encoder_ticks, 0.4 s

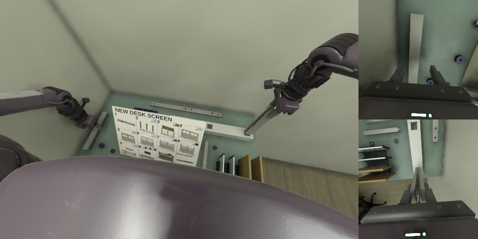R joints 112 53 -125 97 -71 10 42, 496 -311 270, 0 -1 -100, 100 -1 0, 30. L joints 79 77 -126 78 -43 7 -86, 353 552 62, 0 0 -100, -1 -100 0, 64. Torso joints 938. Base. Camera 120 14 770, 47 9 -88, 19 -98 0
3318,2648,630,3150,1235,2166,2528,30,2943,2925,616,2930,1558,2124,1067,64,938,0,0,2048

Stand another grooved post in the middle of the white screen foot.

3288,2644,626,3139,1260,2151,2526,0,2864,2854,613,2853,1626,2160,1096,64,938,0,0,2048
